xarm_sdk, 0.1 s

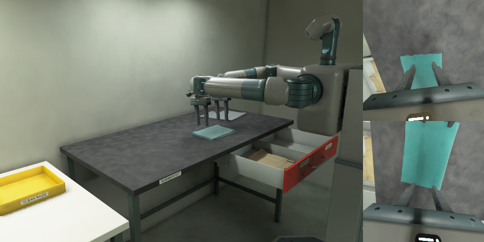R 706 -93 937, -11 0 -99, 99 1 -11, 57. L 713 96 937, -11 0 -99, 99 0 -11, 56. Base. Camera -419 1378 1432, 69 -67 -27, -70 -71 -2
right.set_servo_cartesian([706.3, -92.9, 936.7, -173.9, 0.0, 90.4])
right.set_gripper_position(376)
left.set_servo_cartesian([713.0, 96.5, 936.6, -173.6, 0.2, 90.2])
left.set_gripper_position(373)
base.move(0.0, 0.0, 0.0)

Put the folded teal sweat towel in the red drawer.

right.set_servo_cartesian([705.6, -93.0, 937.2, -174.0, 0.0, 90.4])
left.set_servo_cartesian([712.4, 96.5, 937.0, -173.6, 0.1, 90.2])
base.move(26.9, 5.2, 0.0)
